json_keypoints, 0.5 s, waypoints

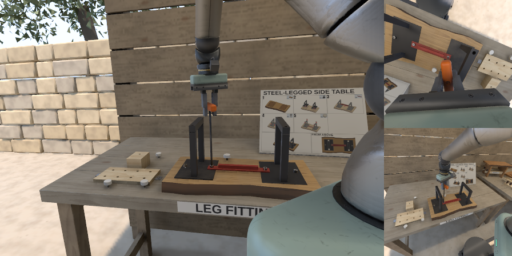R 574 -34 231, 0 -1 -100, 26 97 -1, 19. Camera -85 379 355, 86 -45 -22, -47 -88 -4
{"arm": {"points": [574.2, -33.4, 350.9, 568.6, -53.3, 231.1, 578.9, -15.3, 230.8]}}

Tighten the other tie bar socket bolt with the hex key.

{"arm": {"points": [574.6, -32.3, 359.6, 579.9, -47.4, 239.7, 567.6, -20.1, 239.5]}}
